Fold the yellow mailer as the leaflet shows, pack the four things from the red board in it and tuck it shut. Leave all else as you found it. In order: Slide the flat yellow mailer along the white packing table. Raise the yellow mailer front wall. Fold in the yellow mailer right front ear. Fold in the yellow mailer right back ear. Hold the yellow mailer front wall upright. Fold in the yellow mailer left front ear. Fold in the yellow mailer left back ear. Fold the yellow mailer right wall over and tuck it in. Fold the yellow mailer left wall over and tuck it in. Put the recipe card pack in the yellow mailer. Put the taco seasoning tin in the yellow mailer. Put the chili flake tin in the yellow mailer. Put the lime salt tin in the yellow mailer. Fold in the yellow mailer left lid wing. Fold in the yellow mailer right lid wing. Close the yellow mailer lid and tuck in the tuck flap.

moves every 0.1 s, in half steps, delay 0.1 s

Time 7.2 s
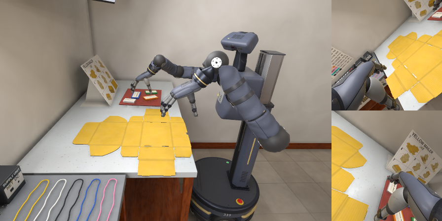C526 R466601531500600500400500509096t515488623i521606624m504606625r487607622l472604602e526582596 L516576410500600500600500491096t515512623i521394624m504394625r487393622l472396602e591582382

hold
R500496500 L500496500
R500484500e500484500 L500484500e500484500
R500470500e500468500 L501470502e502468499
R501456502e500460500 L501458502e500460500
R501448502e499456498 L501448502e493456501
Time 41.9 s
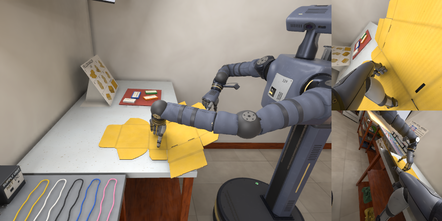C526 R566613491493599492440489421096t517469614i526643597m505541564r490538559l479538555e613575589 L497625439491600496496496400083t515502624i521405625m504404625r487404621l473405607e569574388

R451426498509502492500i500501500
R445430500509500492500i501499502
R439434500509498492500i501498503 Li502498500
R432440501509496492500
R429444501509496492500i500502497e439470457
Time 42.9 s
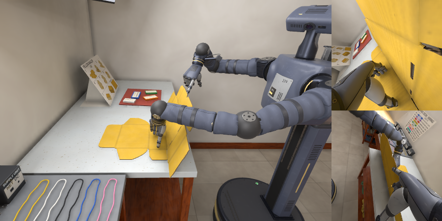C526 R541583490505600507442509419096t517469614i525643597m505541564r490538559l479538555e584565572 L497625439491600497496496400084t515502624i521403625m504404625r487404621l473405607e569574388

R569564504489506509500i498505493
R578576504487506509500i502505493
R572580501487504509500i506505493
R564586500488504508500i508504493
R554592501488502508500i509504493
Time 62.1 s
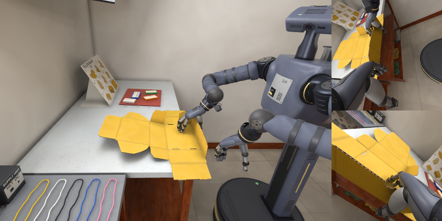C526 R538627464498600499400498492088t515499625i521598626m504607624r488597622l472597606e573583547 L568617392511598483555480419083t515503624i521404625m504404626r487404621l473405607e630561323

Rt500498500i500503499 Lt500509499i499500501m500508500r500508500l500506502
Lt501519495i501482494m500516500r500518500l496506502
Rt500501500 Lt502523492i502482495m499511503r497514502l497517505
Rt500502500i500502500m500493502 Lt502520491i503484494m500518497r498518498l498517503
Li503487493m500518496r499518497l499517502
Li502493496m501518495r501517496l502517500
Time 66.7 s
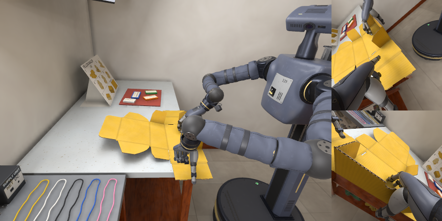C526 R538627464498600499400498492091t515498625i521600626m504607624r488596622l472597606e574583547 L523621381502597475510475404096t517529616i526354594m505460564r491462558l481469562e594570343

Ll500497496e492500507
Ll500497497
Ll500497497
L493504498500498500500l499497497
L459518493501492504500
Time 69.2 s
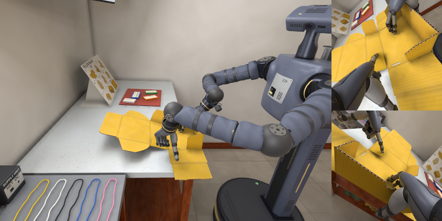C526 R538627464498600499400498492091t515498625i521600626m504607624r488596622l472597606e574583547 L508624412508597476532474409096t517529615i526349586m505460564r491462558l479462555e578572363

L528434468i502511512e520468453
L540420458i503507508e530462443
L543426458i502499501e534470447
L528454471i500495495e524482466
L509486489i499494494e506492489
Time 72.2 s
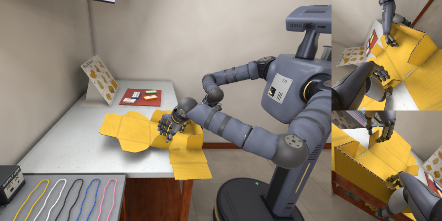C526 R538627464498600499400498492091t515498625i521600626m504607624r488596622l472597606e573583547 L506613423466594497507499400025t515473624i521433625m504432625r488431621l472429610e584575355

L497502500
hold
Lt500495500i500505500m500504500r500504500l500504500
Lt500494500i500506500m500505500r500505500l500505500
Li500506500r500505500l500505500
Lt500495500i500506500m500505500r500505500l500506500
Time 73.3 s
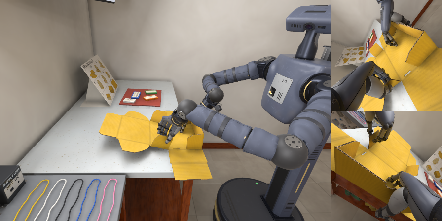C526 R538627464498600499400498492091t515498625i521600626m504607624r488596622l472597606e573583547 L506614423466594497507499400006t515464625i521445626m504442625r488442622l472442610e584575355

Lt500495500i500504499m500505500r500505500
Lt500499500i500504499m500502500r500505500l500503499
Lt501489496i499509497m500501499r500507500l500505499
Lt502480492i498514495m500503498
Lt503473488i498516493m500505497r501504498
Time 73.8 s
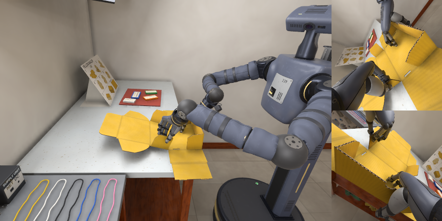C526 R538627464498600499400498492091t515498625i521600626m504607624r488596622l472597606e573583547 L506614423466594497506499400000t515462625i521449626m504447625r487450623l472449609e584575355

Lr501506497
Lt504473488i500516493m500504498
Lr501505498
hold
Lt502473488
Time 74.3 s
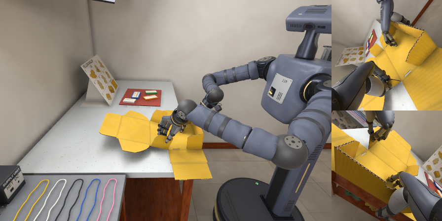C526 R538627464498600499400498492091t515498625i521600626m504607624r488596622l472597606e573583547 L506614423466594497506499400000t516462625i524449626m504449624r487450622l472451609e584575355

Lt497496499i499500500m501505496r499493501l499496500
Li500495501m501508495r500495500
Li500494502m501507496r501495500l500496500
Li500489502r500494500l499494501
Lt499494498i500489502r499493501l499494501
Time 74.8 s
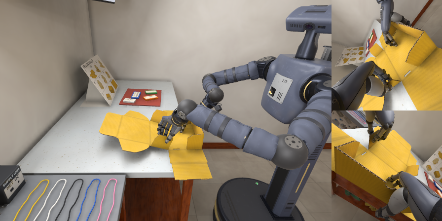C526 R538627464498600499400498492091t515498625i521600626m504607624r488596622l472597606e573583547 L506614423466594497506499400001t515464625i524444627m505450623r488445622l472447609e584575355

Li501489502m499505497r499493502l499494501
Lt500495498i502489501l500494500
Lt500495499i502489501l500494500
Li502490500l500493500
hold
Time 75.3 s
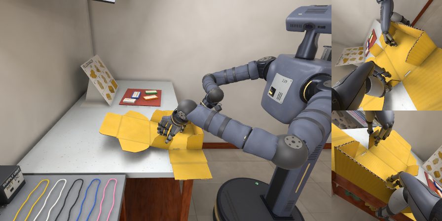C526 R538627464498600499400498492091t515498625i521600626m504607624r488596622l472597606e573583547 L506614423466594497506499400011t515464625i526426630m504450623r487437624l471436610e584575355

hold
Lt502485495i497494500r501495499l501492500
Lt503477491m501507495
Li497494500l501493499
Lt502482492i496493499m500510494r500501498
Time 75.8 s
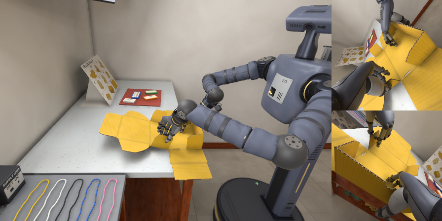C526 R538627464498600499400498492091t515498625i521600626m504607624r488596622l472597606e573583547 L506614423466594497506499400011t516460624i523419629m505447623r488433623l472426610e584575355

Lt502484493i497493499m500512493
hold
hold
hold
hold
hold
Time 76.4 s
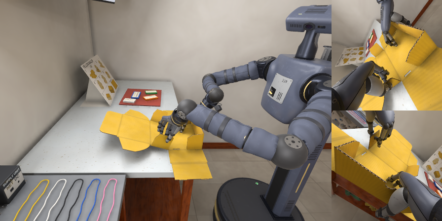C526 R538627464498600499400498492091t515498625i521600626m504607624r488596622l472597606e573583547 L506614423466594497506499400012t517460624i522417629m508448623r488435621l472425609e584575355

hold
L499504498
hold
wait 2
L512504505501498502500
L528506510501496504500
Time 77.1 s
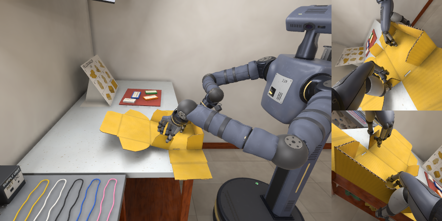C526 R538627464498600499400498492091t515498625i521600626m504607624r488596622l472597606e573583547 L506614423465594497506499400013t517460624i522417629m508448623r488435621l472425609e584575355

L536510508499496511500
L536516505497498518500
L536522505494498524500
L534526505491496529500
L531528505489494530500
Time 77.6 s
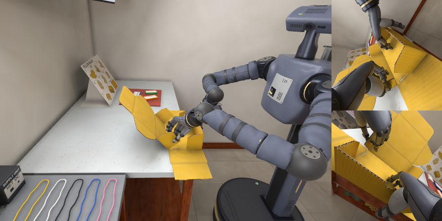C526 R538627464498600499400498492091t515498625i521600626m504607624r488596622l472597606e573583547 L515616425449586493510497400013t515461624i522417629m508448622r488435621l472425609e592578348

L528530505490494528500
R500518503 L525534505490494525500
R498520504 L522534504492494518500
L514534501495496510500
R498520507501498492500 L506532500
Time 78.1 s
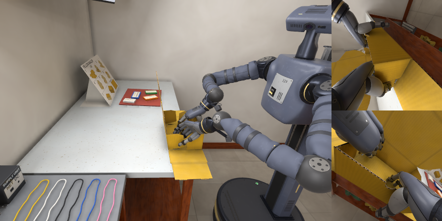C526 R538627464498600499400498492090t515498625i521599626m504606624r488596622l472597606e574583547 L521621426431570483516492402013t514461624i522417629m508448622r488435621l472425609e599584344

L499534498
R498518504502500490500 L496534498
Rt500497500m499495502r500506500l500504498 L495532497
Rt500496500
L496530495
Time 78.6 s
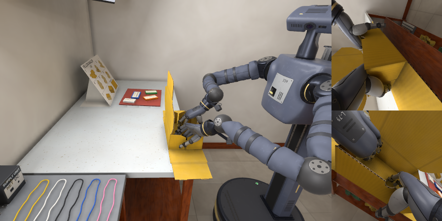C526 R538627464498600500400498491092t515496625i521600626m505606624r488599622l473598606e574583547 L522624426431570483516492402013t513461624i522417629m508448622r488435621l472425609e601586345

R498520504t500501501i500499500m499494502
R498516504t500512501i500497501m500491502r500494500l500497501
R504496502t501518501i500494501m500490501
R510472502t501519500i499492501m499488501 Li498495499
R516438500t500488498i500504499m499499500r500505500l499506497 Li497495499
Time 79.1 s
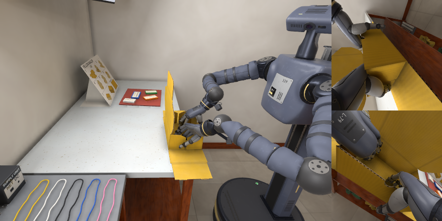C526 R539625464500600500400500491074t515508626i521595627m505599625r488596622l473594607e574583547 L522624426432571483516492402013t513461624i521417629m508448622r488435621l472425609e600586345

R521412500i500508498m500504500l499507497e483456499 Li496495499
R517422501e485458497 Li496495499
R506462500m500502500l499504498e492478497 L496528495i499495499
hold
hold
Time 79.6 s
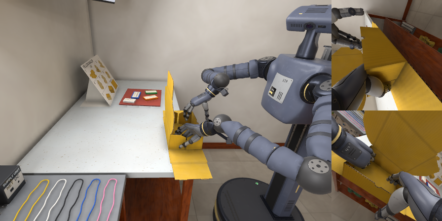C526 R544609465501600500400501491093t515493624i521601625m504601625r487602622l472599605e571575547 L522624426432571483516492402013t513461624i520418629m508449621r488435621l472425609e600586345

L496504498500500500500
hold
hold
hold
L499506498
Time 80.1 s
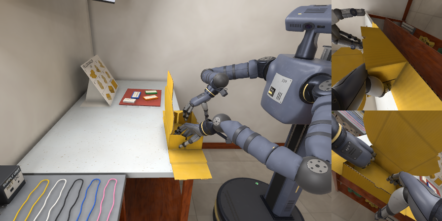C526 R543609465502600500400502491094t515493624i521602625m504601625r487602622l473598605e570575547 L522624426432571483516492402013t514461624i521418629m508448622r488435621l472425609e600586345

hold
L499516498
R500500500 L500528494498498504500
R503476500500500503500 L499530493
R506446500 L499530493
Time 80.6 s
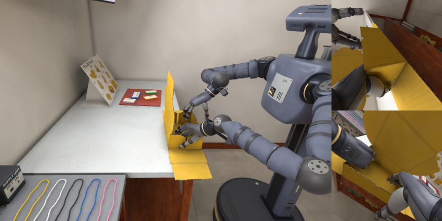C526 R544608465501600500400501491094t515493624i521602625m504601625r487602622l473598605e570575547 L522624427431570483517492402013t513461624i521418629m508448622r488435621l472425609e601586345

R509438526500492503500
R512450563500482500500 L499530493
R513468592502474499500
R515488603502468499500e582480625
R515500606500468500500e604480627
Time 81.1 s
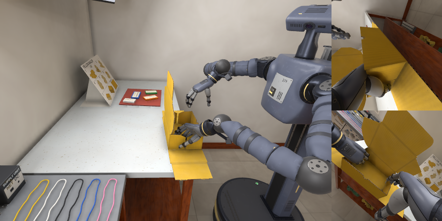C526 R548595480499600500403499476094t515493624i521602625m504601625r488602622l473598605e576568561 L522624427432571483517492402013t513461624i521418629m508448622r488435621l472425609e600586345

R515502606499468498500
R515510606500468497500
R512520606502470499500 Li498495499
R508534601502472499500 Li497495499
R504546597500474497500
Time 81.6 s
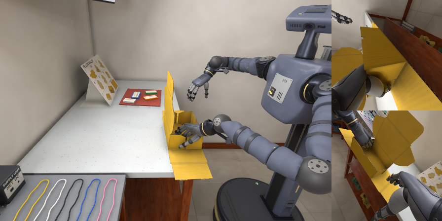C526 R553598510499600500414500448094t515493624i521602625m504601625r488602622l473598605e609562590 L522624427432571483517492402013t513461624i521418629m508448622r488435621l472425609e600586345

R503554595500476497500 Li498495499
R503558592502476499500
R502560591503476497500
R502560591503476497500
R502560591502476499500
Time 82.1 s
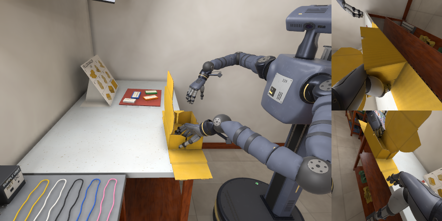C526 R555613536501600501429502430094t515493624i521602625m504601625r488602622l473598605e633554598 L522624427432571483517492402013t513461624i520418629m508448622r488435621l472425609e600586345

R503560590502476499500
R501542562502484499500
R498516525503492500500
hold
R496500495502500499500
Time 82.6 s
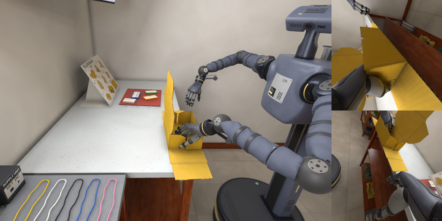C526 R556623553501600502440503420094t515493624i521602625m504601625r488602622l473598605e638551598 L522624426432571483517492402013t513461624i520418629m508448622r488435621l472425609e600586345

hold
R497502497t500497499i500502499m500497500r500497500l500499501
Rt501487495i502517493m500482500r500485501l497495502
Rt501479491i503514494m500484501r499481502l495486505
Rt502480491i503513494m499487502r497481500l497483505
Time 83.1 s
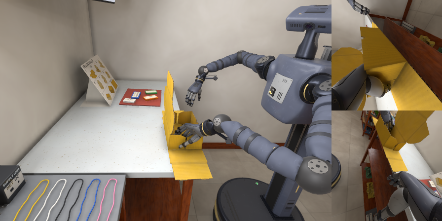C526 R556623552502600502439503420096t516481620i523614620m504587626r487589623l470592608e638551598 L522624427432571483517492402013t513461624i520418629m508448622r488435621l472425609e600586345

Ri502511494m500482497r498482498l498483504
Ri502512492m501482496r500482497l501483502
Ri501510493m501483495r502483496l503484500
Ri501507495m501484493r502484494l505484499
Rm500484492r502484493l505485498
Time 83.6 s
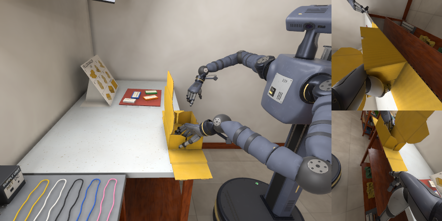C526 R556623552502600502439503420096t517469614i525626614m504565622r487563619l470567612e638551598 L522624427432571483517492402013t513461624i520418629m508448622r488435621l472425609e600586345

Ri501507495m500485492r502485492l505485496
Ri500506494m500486490r502486491l506486495
Ri500506494m501487489r502487490l506487494
Ri501507493m500488489r502488489l505487493
R496502498i501508491m500490488r501489488l505488492
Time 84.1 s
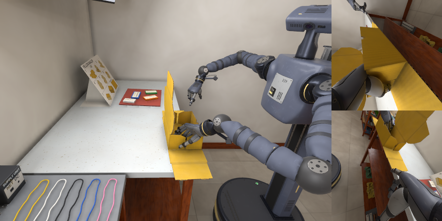C526 R556623552502600502439503420096t517469614i526636605m505541606r490540605l479544605e638551598 L522624427432571483517492402013t513461624i520418629m508448622r488435621l472425609e600586345

R490532498498500501500i501506493m500491487r501490488l504490492
R483574496495500504500m500492487r501491487l503494494
R476592494494498505500m500494488r501493487l503497495
R471586491494498505500m500497490r501495488l503498495
R464556483495500504500m500499492r500498491l503499496
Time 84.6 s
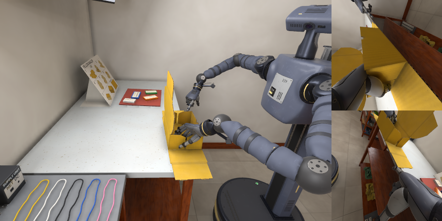C526 R552638551499600499440498420096t517469614i527643597m505528586r492526585l481530594e633556598 L522624427432571483517492402013t513461624i520418629m508448622r488435621l472425609e600586345

R459522474m500501494r500499492l503499495
R462490475m500502495r500501494l503499495e469510492
R469468479500498500500m500502495r500501494l503499495
R480452486500494500500m500503495r500502495l502500495
R487442488500494500500m500503496r500502495l502500495
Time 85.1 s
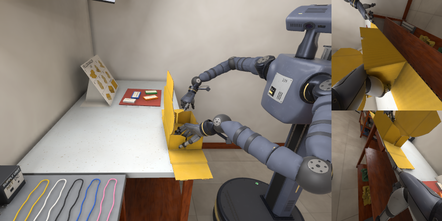C526 R543637546498600497442496419096t517469614i527643597m505530575r492526574l483527585e624562596 L522624426432571483517492402013t513461624i520418629m508448622r488435621l472425609e600586345

R484438487500492500500m500503496r500502495l502500495 Li500495499
R479440481498486501500i499501499m500503496r499502495l502500495
R473444475496480501500i499502498m500503496r499503495l502500495
R468450469496478501500m500503496r499503496l502500495
R464454465494476502500i499502498m500503496r499503496l502501495 Li499495499
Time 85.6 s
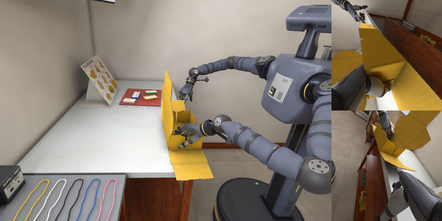C526 R539622541497600495453494412096t517469614i526643597m505535569r491530566l483527578e622561595 L522624426431570483517492402012t513461624i521418629m508449622r488435621l472425609e601586345

R463456463493474501500m500504496r499503496l502501495
R463462460493474501500i501502498m500504497r499504497l501501495
R461466455491474502500i502502497r500504497l501501495
R462472451493476501500i503503495r500504497l501501495
R465474448493478501500i503505493l501502495e444506469
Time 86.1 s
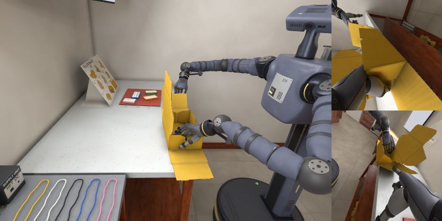C526 R530611530497599487476487404096t517469614i527643597m505540564r491536560l482528570e608565589 L522624426431571483517493402012t513461624i520419629m508448622r488435621l472425609e601586345

R468478445496482501500i502505493l501502496
R473480441497484500500i500505493l500502496
R475482440497486500500i497504493l500502496
R477482440497486500500i495502496l500502496
R483488456i494499500l500502496
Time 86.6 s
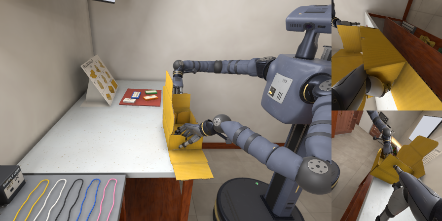C526 R523605515499598483492483402096t517469614i528649590m505541564r491538558l481531563e594567580 L522624426432571483517492402012t513461624i520419629m508448622r488435621l472425609e600586345

R491496481500498500500i496492509l500502496
Ri499491511l500503496
Ri503495508l500503497
R496504498i507495507l500503497
Rt498513507i504484515m500498510r499498510l501500503
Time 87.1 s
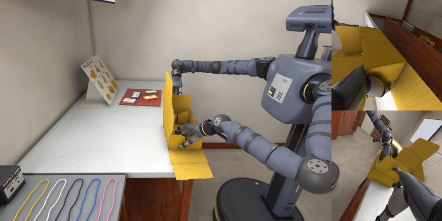C526 R521603511499598482495482402096t517469614i526641600m505541564r491538558l480535557e590567577 L522624427432571483517492402012t513461624i520419629m508448622r488435621l472425609e600586345

R494502484497496503500t498529511i495454525m500519549r498512547l501502531
R491500465491492508500t498528509i493459520m499553559r497557561l497526551
R490500455488492510500r497559547l492562541
R490500455488492510500i499491501e491506489
R489500457488492510500t500503500m500512501l497529500
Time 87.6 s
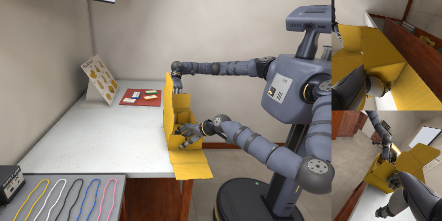C526 R520603502493596474502474403078t515499625i521595625m504590625r487591622l473586610e588569574 L522624426432571483517492402012t513461624i520419629m508448622r488435621l472425609e600586345

R489500457487492509500m500505500l499508497
R489500457488492508500
R489500454489492509500m499504500
R488500455488492510500
R489502454488492510500
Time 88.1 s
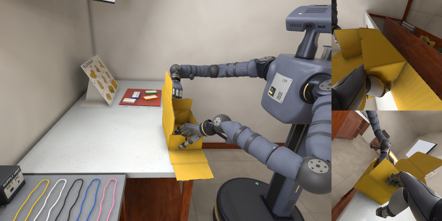C526 R518602492488592463512465407075t515501625i521588625m504593625r487593622l472594607e585573570 L522624426432571483517492402012t513461624i520419629m508448622r488435621l472425609e600586345

R491504453488492510500i499507500 Li501495500
R491504453489492509500i499508500m501500500
R492504467492494507500i500507500m501498500
R494504487i500505500
Li500494500
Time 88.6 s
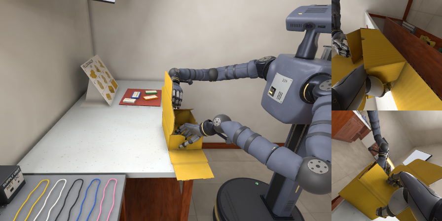C526 R516601481483587453521457412079t515501625i520594625m504594625r487593622l472594607e582578565 L522624427432571483517493402012t513460623i520419629m508448622r488435621l472425609e600586345

Ri501502500
Rt500502500i501501500m500498500r500498500l500493502
R498508491t500504500i501497500m500495500r500495500l500488502
R498514486t500504500i500496500
R498520483t500504500i500496500m500495500r500495500l500493501
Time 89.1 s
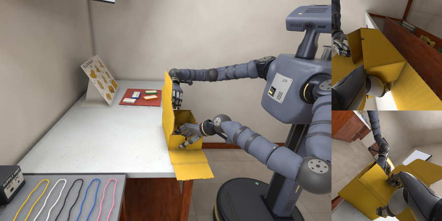C526 R516602481483587453521457412074t515503625i521594626m504590625r487590622l472585609e582578564 L522624426432571483517492402012t513460624i520419629m508448622r488435621l472425609e600586345

R498522483502500499500t500504500i500496500m500495500r500495500l500494500
R498526483507502499500t500504500i500496500m500495500r500495500l500494500e495494497
R500532484515504503500t500504500i500496500m500495500r500495500l500495500e494488500
R500540487524506503500t500504500i500495500m500495500r500495500l500494500
R501548492531508502500t500504500i500495500m500495500r500495500l500494500
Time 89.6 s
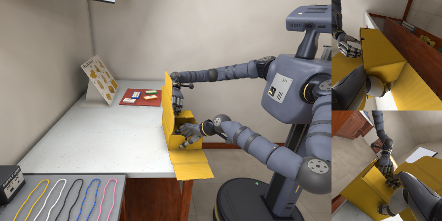C526 R517609477481590461520464409062t515509625i521588625m504583625r487583622l472576609e581578563 L522624426432571483517492402012t513460624i520419629m508448622r488435621l472425609e600586345

R500542497528508502500t500504500i500495500m500495500r500495500l501495500
R499528498521506503500t500499500i500495500m500501500r500495500l501495500
R498520501517504501500i500495500r500495500l500495500
R497518503514504501500t500504500i500499500m500499500r500499500l500502500
R497516503514504501500t500509500i500497500m500496500l500510500
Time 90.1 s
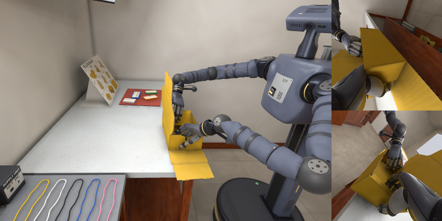C526 R517617477478596482514485402056t515510625i521581625m504581625r487575622l472567609e579575562 L522624426432571483517492402012t513460624i520419629m508448622r488435621l472425609e600586345

R497514503511502501500r500501500
R497512503510502499500t500507499i500495500m500496500r500498500l500504500
R497512505508502501500t500506499i500495500m500495500r500496500l500497500
R495510504507502502500t500505499i500495500m500495500r500495500
R497510505506500500500t500504500i500495500m500495500r500496500l500496500
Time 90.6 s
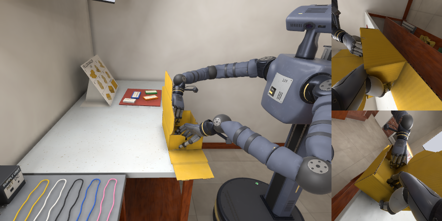C526 R517620479476597492512494401040t515522624i520577625m504575625r487573622l472575609e578573562 L522624426432571483517492402012t513460624i520419629m508448622r488435621l472425609e600586345

R497510505504500499500t500504500r500497500l500497500
R495510507i500496499m500496499r500497500l500497500
R495508507503502500500t500504499i500496499m500496499r500497500l500497500
R497508505t500505499i500495499m500495499r500497500l500497500
R495506504503500500500t500505499r500498500
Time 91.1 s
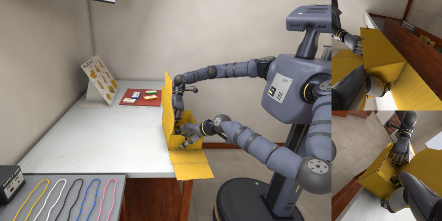C526 R517621481476597495511498401029t516527623i520571625m504570625r487568622l472570609e578573562 L522624426432571483517492402012t513460624i520419629m508448622r488435621l472425609e600586345

Rt500505499i500496500m500496500l500498500
Rt500506499i500496500m500496500r500498499l500498500
Rt500506499i500495500m500496500l500498500 L497502500500500500500
Rt501507498i500495499m500495499l500497500
Rt501509498i500494499m500495499l500497500
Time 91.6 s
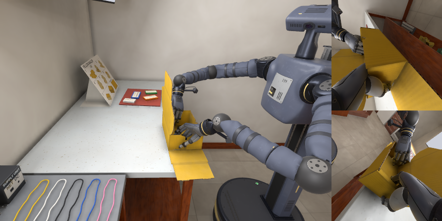C526 R517622481476597496512499401018t516533622i520566625m504565625r487565621l472567609e578573562 L521624426433572482517492402012t514460623i521418629m508448622r488435621l472425609e600586345

Rt501510498i500495499m500495499l500497500 Li499494500
Rt501511497i500495499 L499506498
Rt501511497i500495499m500495499l501497500 Li499492499
Rt501512496i500494499m500494499r500499500 L499514496i499489498
Rt501514495 L502526493497500503500i499489498
